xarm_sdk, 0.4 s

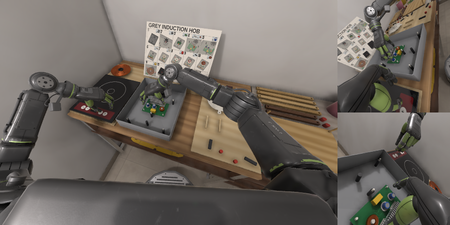R 506 113 65, 2 2 -100, -1 100 2, 96, tips 15 -12 123, 24 103 125, 7 106 125, -10 40 66, -21 39 60. L 418 338 109, 4 -2 -100, -48 88 -4, 37, tips 15 -21 124, 23 -73 125, 7 -72 125, -10 -40 66, -22 -39 60. Base. Head 3 55. Camera 96 6 555, 57 3 -82, 5 -100 0
right.set_servo_cartesian([505.6, 113.1, 65.0, 179.1, 0.9, -179.5])
right.set_gripper_position(850)
right.move_thumb(15.5, -12.4, 122.9)
right.move_index(23.6, 103.1, 125.2)
right.move_middle(6.6, 106.4, 125.1)
right.move_ring(-9.6, 40.2, 66.0)
right.move_little(-21.5, 38.8, 59.6)
left.set_servo_cartesian([418.2, 338.1, 109.2, -177.9, 1.4, -151.5])
left.set_gripper_position(326)
left.move_thumb(14.9, -20.7, 124.3)
left.move_index(23.2, -72.7, 125.4)
left.move_middle(6.6, -72.3, 124.8)
left.move_ring(-10.3, -40.1, 65.8)
left.move_little(-21.7, -38.8, 59.5)
base.move(0.0, 0.0, 0.0)
head.move(2.8, 54.8)

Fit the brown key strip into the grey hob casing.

right.set_servo_cartesian([507.2, 83.8, 96.9, 179.6, 0.9, -185.8])
right.set_gripper_position(654)
right.move_thumb(15.5, 4.1, 123.9)
right.move_index(23.6, 92.6, 125.2)
right.move_middle(6.6, 93.5, 125.1)
right.move_ring(-9.6, 40.3, 65.8)
right.move_little(-21.3, 38.7, 59.7)
left.set_servo_cartesian([418.4, 338.4, 109.0, -177.9, 1.4, -151.5])
left.move_thumb(14.9, -20.8, 124.0)
left.move_index(23.2, -73.3, 125.3)
left.move_middle(6.7, -72.4, 124.8)
left.move_ring(-10.3, -40.0, 65.7)
left.move_little(-21.4, -38.7, 59.6)
base.move(0.1, 0.0, 0.0)
